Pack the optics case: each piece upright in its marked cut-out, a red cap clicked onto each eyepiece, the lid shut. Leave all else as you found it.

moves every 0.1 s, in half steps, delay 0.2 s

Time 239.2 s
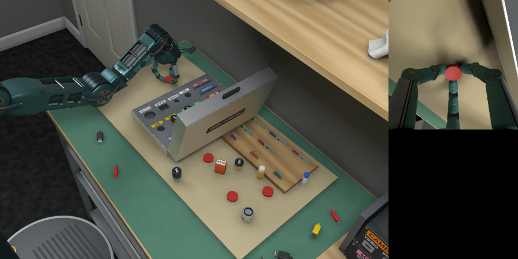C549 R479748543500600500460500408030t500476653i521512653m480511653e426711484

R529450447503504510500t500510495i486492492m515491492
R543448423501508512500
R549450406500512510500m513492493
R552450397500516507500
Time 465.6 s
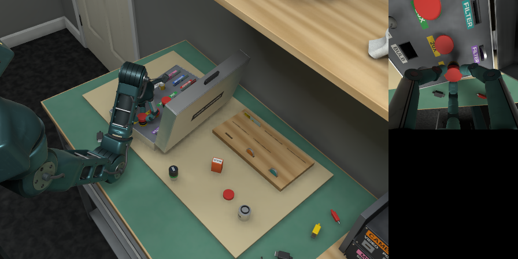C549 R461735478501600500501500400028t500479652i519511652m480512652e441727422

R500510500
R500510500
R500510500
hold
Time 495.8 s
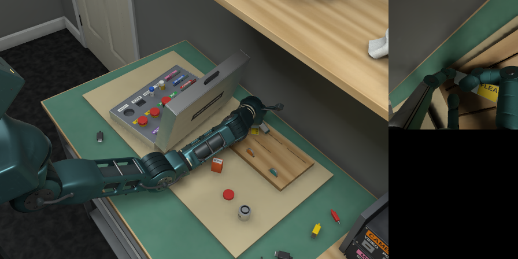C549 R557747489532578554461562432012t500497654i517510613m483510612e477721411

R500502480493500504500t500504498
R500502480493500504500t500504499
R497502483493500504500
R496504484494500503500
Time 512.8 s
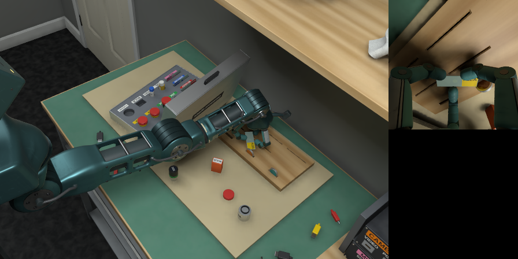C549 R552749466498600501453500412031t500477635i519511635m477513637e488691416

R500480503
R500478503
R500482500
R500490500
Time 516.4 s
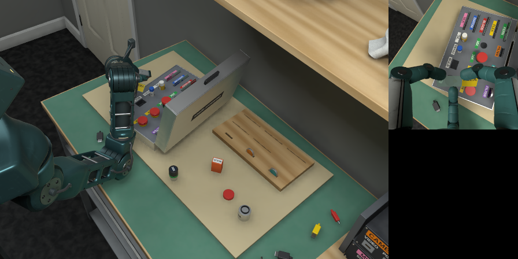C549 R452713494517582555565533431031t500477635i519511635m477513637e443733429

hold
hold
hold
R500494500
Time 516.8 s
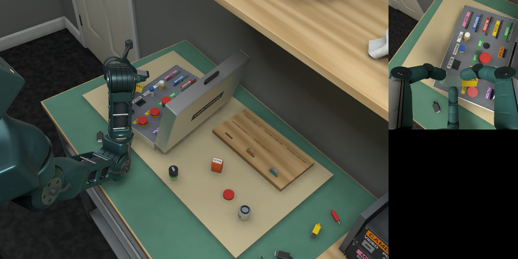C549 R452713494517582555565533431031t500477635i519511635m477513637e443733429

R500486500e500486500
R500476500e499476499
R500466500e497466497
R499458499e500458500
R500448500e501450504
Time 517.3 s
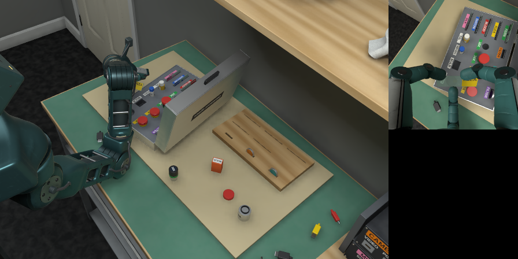C549 R452710494516582555565533431031t500477635i519511635m477513637e443729429

R500444500e503446506
R500446500e501448504
R500452500e500454500
R500456500e500456500
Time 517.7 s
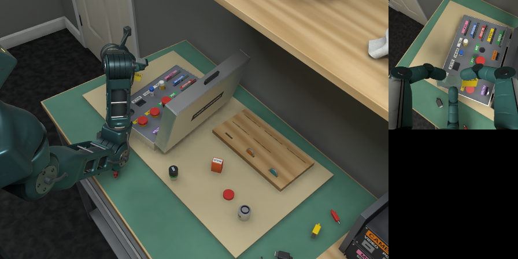C549 R452699494516582555565533431031t500477635i519511635m477513637e444718430

R500460500e499460499
R500458500e500458500
R500458500e499458499
R500454500e500456500
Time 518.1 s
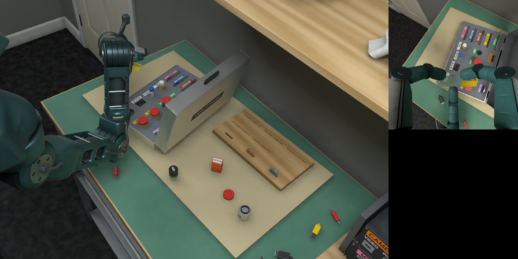C549 R452690494516582555565533431031t500477635i519511635m477513637e444709430

R500454500e500456500
R500456500e500456500
R500456500e500458500
R501458499e499458499
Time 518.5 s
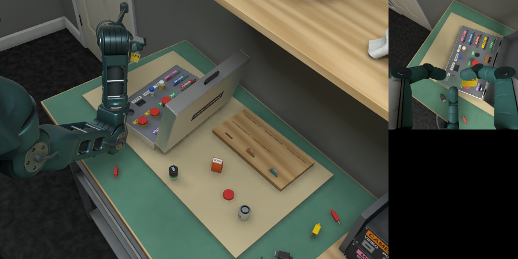C549 R452681494516582555565533431031t500477635i519511635m477513637e444700430

R501454499e500454500
R500456500e500456500
R500456500e499456501
R500458500e499458499
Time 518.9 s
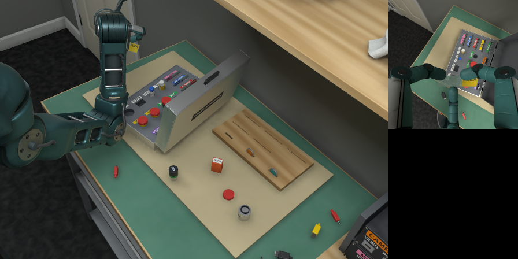C549 R452672494517582555565533431031t500477635i519511635m477513637e444691430

R500456500e499456499
R500456500e499456499
R499454499e500456500
R499456499e500458500
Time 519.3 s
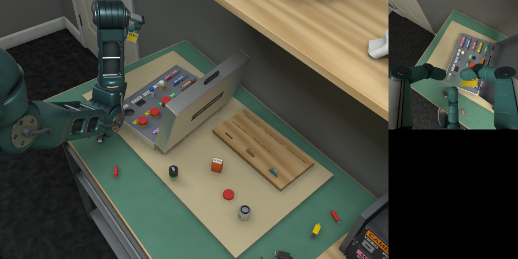C549 R452663494516582555565533431031t500477635i519511635m477513637e444682430

R500462500e497462497
R500474500e496470493
R500486500e497482494
hold
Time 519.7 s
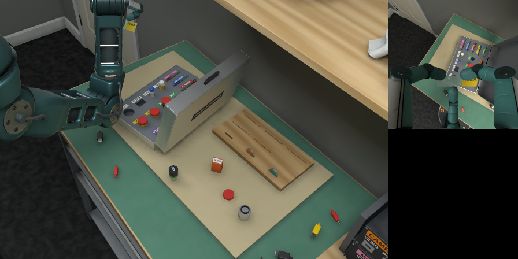C549 R452654494516582555565533431031t500477635i519511635m477513637e443674429

hold
R496520501496492499500
R490546504490482496500
R483574506483472494500
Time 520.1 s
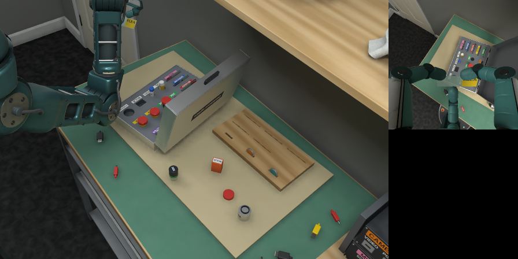C549 R452654494516582555565533432031t500477635i519511635m477513637e443674428

R477590509479466493500
R472606509476462493500
R472614509475458495500
R469618509475456495500
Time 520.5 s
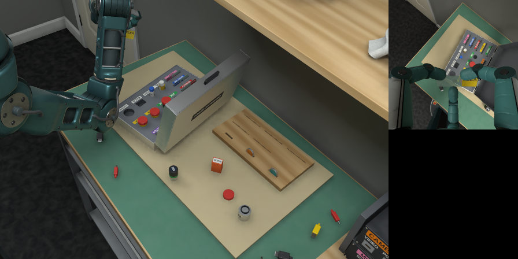C549 R448670496510588547579522443031t500477635i519511635m477513637e440678425

R469620509475456495500
R470620507473456493500
R470618507475456495500
R468618504475454495500
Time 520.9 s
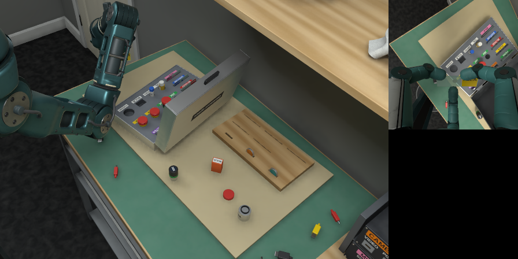C549 R441695497501595531594510467031t500477635i519511635m477513637e436680424

R467618502475452495500
R470612496476450493500
R473604490479448493500
R477588483483448494500
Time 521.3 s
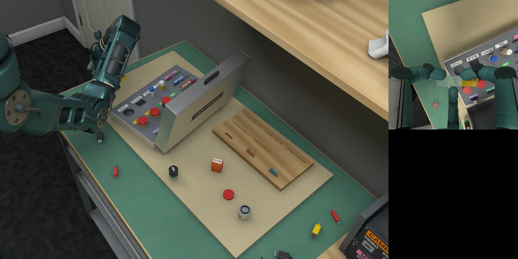C549 R435720497498599513600502499031t500477635i519511635m477513637e433677429

R481572479484452496500
R487552482490464496500
R494536489494478497500
R497520494497490500500
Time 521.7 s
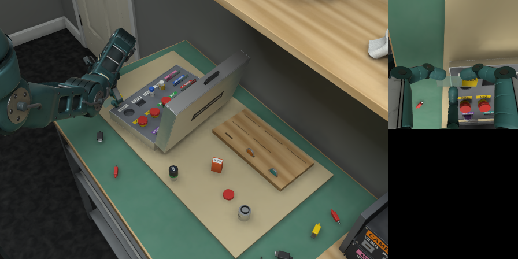C549 R430737493500600500594500533031t500477635i519511635m477513637e431670436

hold
hold
hold
R500502500
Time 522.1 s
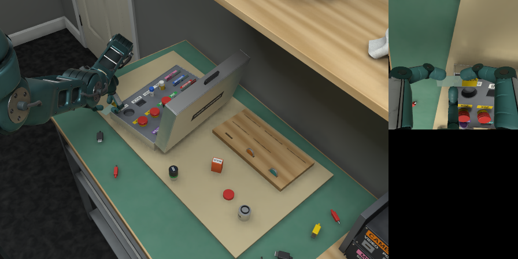C549 R430740492500600498592501540031t500477635i519511635m477513637e431668438

R500506500501498499500
R499508501
R497508500
R497508500
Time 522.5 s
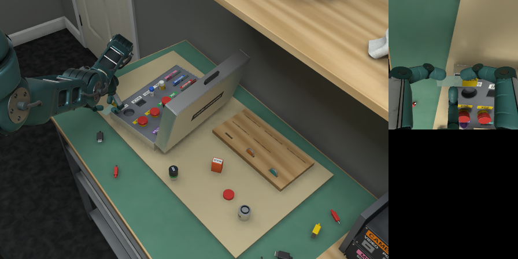C549 R430741492501600499592500540031t500477635i519511635m477513637e431668438

R500510500
R500510500
R501508501
hold
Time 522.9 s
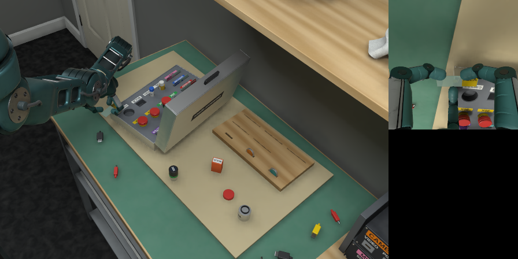C549 R429743492501600499592500540031t500477635i519511635m477513637e431667438

hold
hold
R499502499
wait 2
R501502499
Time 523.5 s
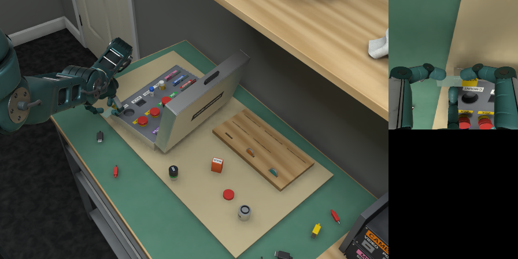C549 R429744492501600499592500540031t500477635i519511635m477513637e431667439

hold
hold
R500502500
hold
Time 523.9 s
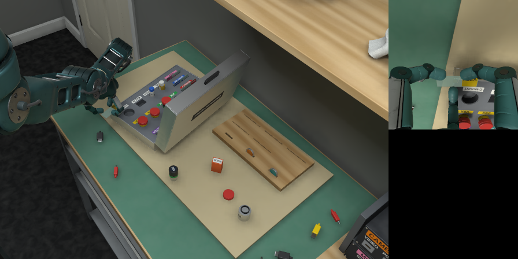C549 R429744492501600499592500540031t500477635i519511635m477513637e431667439

Rt500500499i499500499
R500500500t500497501i502501500m502499499
Rt500493501i506503501m498501499
Rt500493502i506504502m497502500
Ri505503501
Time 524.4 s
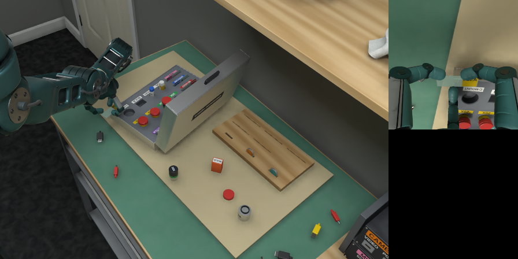C549 R429744492501600499592500540035t500474636i521512635m477513636e431667439

hold
hold
hold
hold
hold
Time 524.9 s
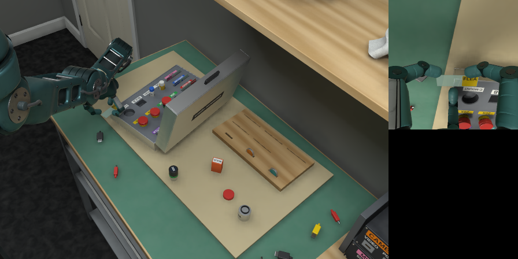C549 R429744492501600499592500540044t500469637i526515636m474515636e431667439

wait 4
R500498500
R500496500
R500492500
R500486500
R500480500
R500476500
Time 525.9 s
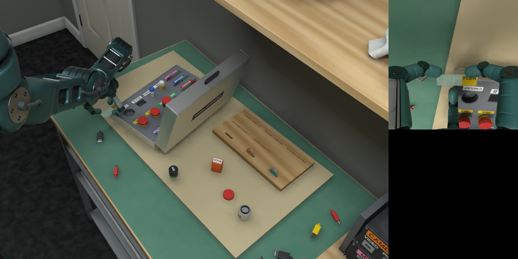C549 R429743492501600499592500540044t500469637i526515636m474515636e431668438

R500480500
hold
hold
hold
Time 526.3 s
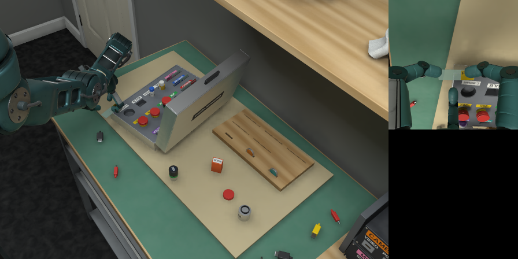C549 R429739492501600499592500540044t500469637i526515636m474515636e431669437

hold
R501488504501496499500
R503478508504490496500
R507480518510476493500
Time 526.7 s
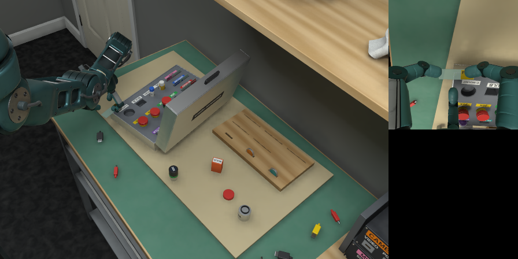C549 R430738493501600499591499541044t500469637i526515636m474515636e431669437

R512490528515462487500
R514494537517450483500
R513496538517442480500
R510496535515436481500
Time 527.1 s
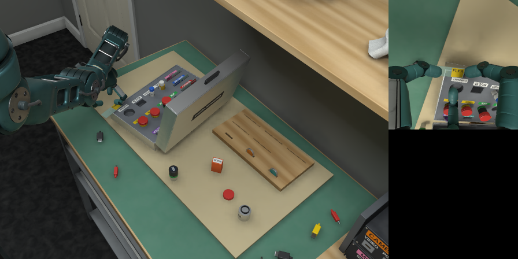C549 R432735498508599510578488561044t500469637i526515636m474515636e429667439

R504496530511432483500
R500494523507432484500
R500496517503432483500
R497498511498432484500
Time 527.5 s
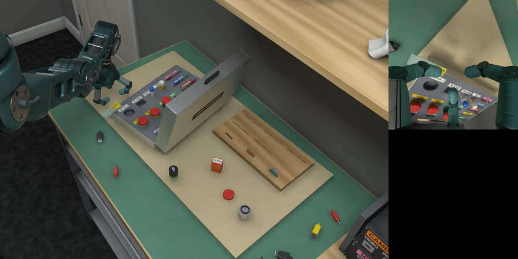C549 R433735505512597523540474588044t500469637i526515636m474515636e425663443

R494498506494432486500
R493496499490432487500
R494496494487432487500
R494496489483434486500
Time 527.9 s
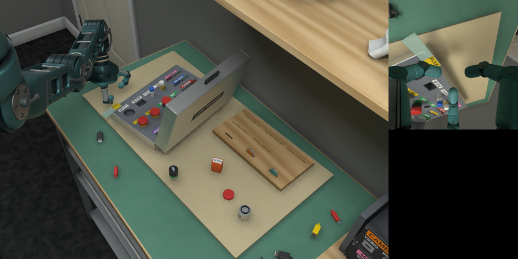C549 R433734506510596525492475597044t500469637i526515636m474515636e421661444

R496496484479436487500
R497494480474436486500
R501492476472438486500
R503492472466440486500
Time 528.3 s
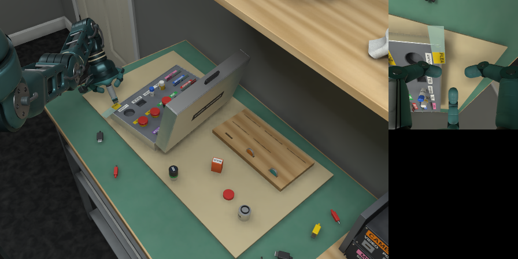C549 R432733503509598516447491584044t500469637i526515636m474515636e417661445

R505488469463442486500
R508482469462444485500
R512480465457446483500
R514474463455450483500
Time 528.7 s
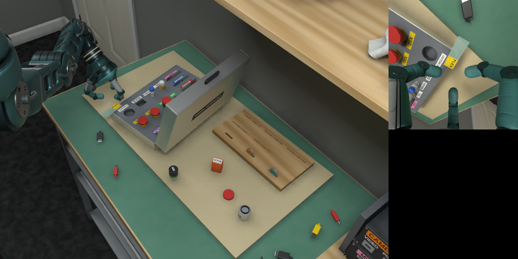C549 R433731497516599496418516555044t500469637i526515636m474515636e412660445

R514468463452452481500
R515460465450456479500
R515454465448458479500
R517448466445462476500
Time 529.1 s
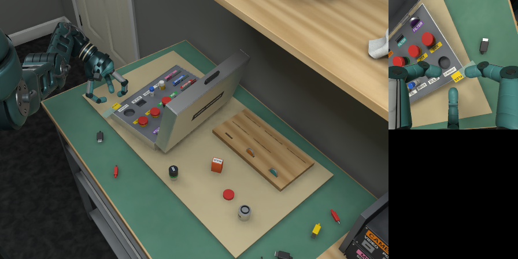C549 R437724489534590473409539515044t500469637i526515636m474515636e408661444

R514442469443466475500
R510434473442470474500
R505430475443474472500
R501428479446480472500
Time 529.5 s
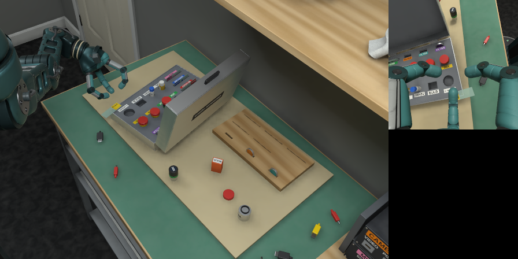C549 R440711482557567452418552474044t500469637i526515636m474515636e403661443

R498432482452484475500
R496442487460488478500
R496458490470492482500
R497476494
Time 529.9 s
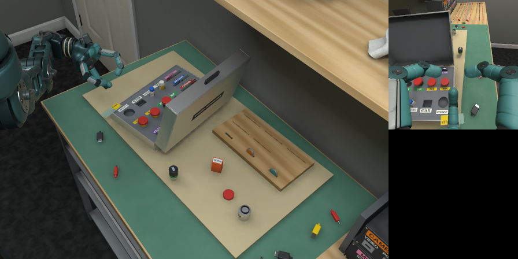C549 R441697478573537443433552447044t500469637i526515636m474515636e400664441

R500492497494500497500
hold
hold
hold
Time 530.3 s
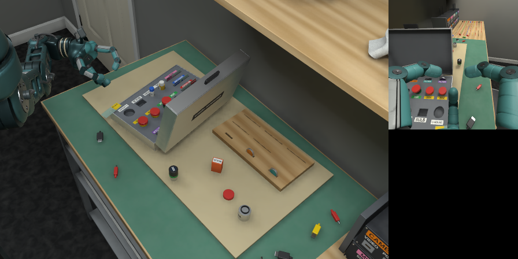C549 R440693478575529441436550442044t500469637i526515636m474515636e400664440

hold
Rt500498501i502501502m498501502
Rt500487510i511507511m488507511
Rt500470516i528516517m471517517
Rt500460513i537522513m462522513
Rt500465506i533519505m467519505
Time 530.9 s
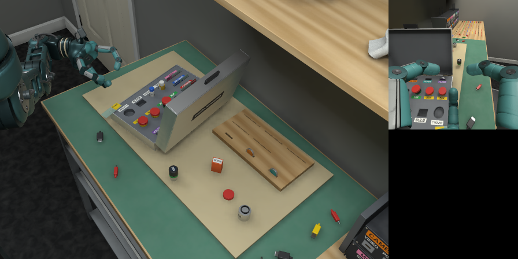C549 R440694478575529441436550443073t500455648i539522648m461523648e400664441

Rt500476500i520512499m480511499
hold
hold
hold
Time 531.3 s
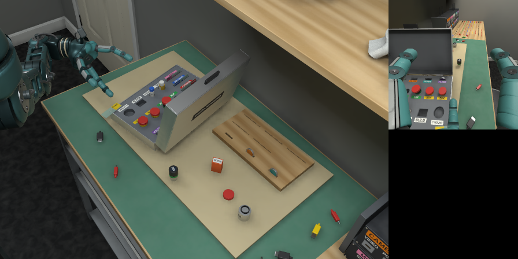C549 R440694478575529441436550443148t500417653i572541653m428542653e400664441

R500490500t500510500i495497500m504497500
R500482500t500513500i490494500m509495500
R500486500i490494500m510494500
Rt500506499i491495499m509495499
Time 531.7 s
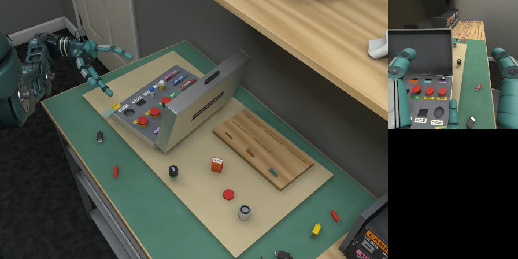C549 R440692478575529441435550443137t500425653i567539653m432539653e400665440

Rt500505499i491495499m509495499
Rt500504500i490494500m509495500
Rt500506500i489494500m511494500
Rt500507500i489494500m511494500 B497500502
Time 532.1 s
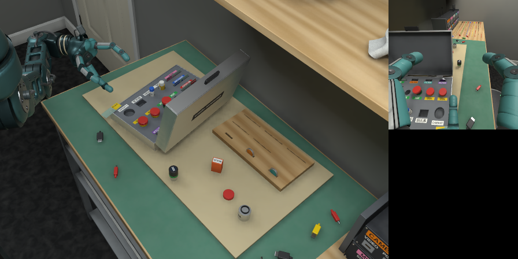C549 R440691478575529441436550443113t500433652i555532652m444532652e400666439

Rt500508500i489494500m510494500 B489500508
Rt500508500i489494500m510494500 B477500516
Rt500508500i490494500m510494500 B465499526
R489494494t500509500i490494500m510494500 B454499534
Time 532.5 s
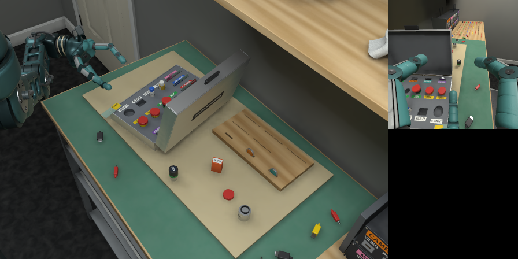C549 R436692477576530442436550441087t500442653i542524652m457525652e395666437

Rt500509500i490494500m510494500 B445498540
Rt500511500i490494500m510494500 B438498544
R497500497500498500500t500512500i490494500m511494500 B433497548
Rt500512500i490494500m511494500 B430497550
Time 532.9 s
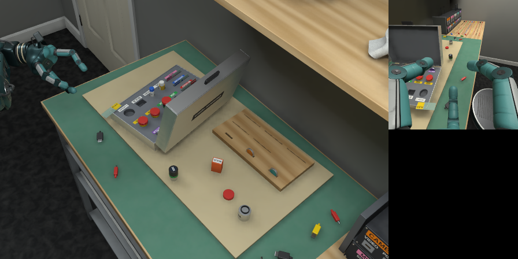C549 R404691467582529451443550435061t500454653i529517652m469518653e369666424

Rt500512500i490494500m511494500 B431497549
Rt500512500i491495500m510494500 B433497547
Rt500512500i495497500m505497500 B438497544
Rt500513500i497498500m504498500 B445498539
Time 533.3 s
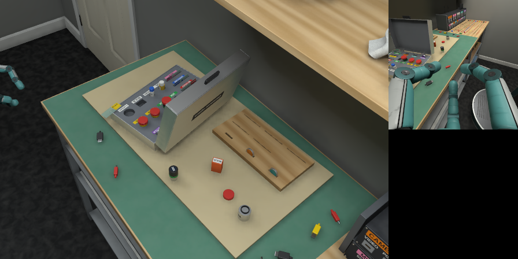C549 R367691449589529464454550427031t500470653i518510653m482511653e338666401

Rt500502499i496498498m504498498 B454498532
Rt500504498i492496497m508495497 B464499525
Rt500502500i500500499m501500500 B476499517
R507502506t500505499i498499499m502499499 B489499507
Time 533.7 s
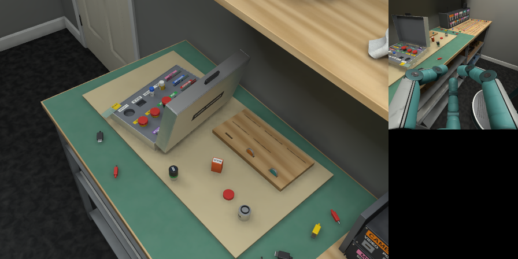C549 R342691433592529473461551423017t500478652i512507651m487507651e319666383

Rt500506498i495497497m505497497
Rt500502501i502501502m497502501
Rt500500501i501501501m499500501
Rt500499502i505503503m495503503
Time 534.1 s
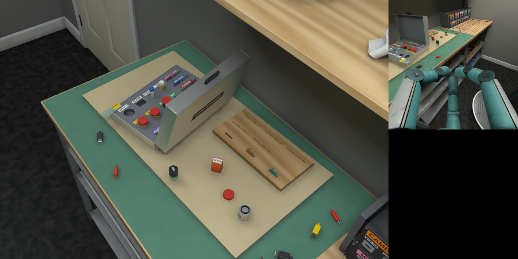C549 R339691432592529474462550422008t500485651i509505650m491505650e316666381

hold
hold
hold
R503500501
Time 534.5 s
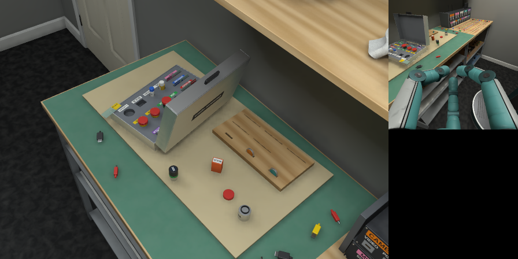C549 R339691431592529474462550422016t500484653i514508653m486508653e316666381

hold
hold
B502500500
B508500500
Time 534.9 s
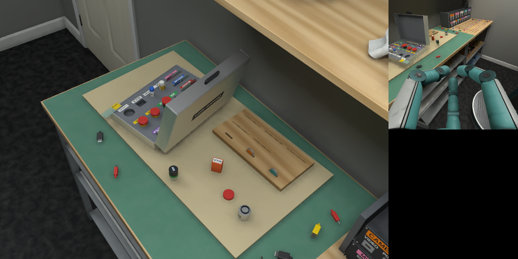C549 R340691432592529474462550422016t500484653i514508653m486508653e316667380

B519500500
B532500501
B544500504
B553501504
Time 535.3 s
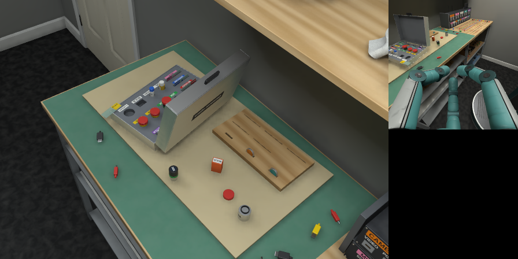C549 R344690436592529473462551423016t500484653i514508653m486508653e321667386

B560501503
B565501502
B569501500
B570501500
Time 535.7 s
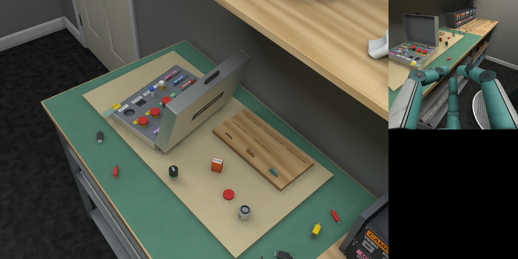C549 R357691456592529474462550422016t500484653i514508653m486508653e334667406

B569500499
B565500498
B560500498
B552500499
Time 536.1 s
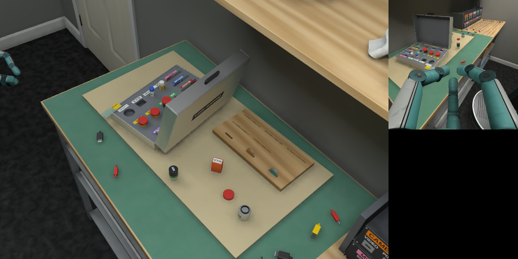C549 R374691480592529473462550422016t500484653i514508653m486508653e351667429

B543500499
B533500500
B521500500
hold
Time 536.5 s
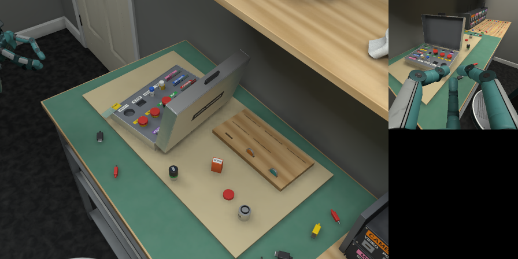C549 R385691495592529473461550423016t500484653i514508653m486508653e361667444

hold
hold
hold
hold
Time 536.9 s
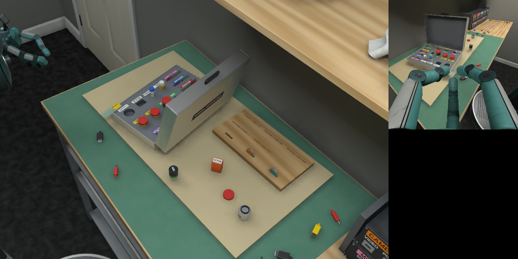C549 R385691496592529474462550423016t500484653i514508653m486508653e362667446

hold
hold
hold
hold
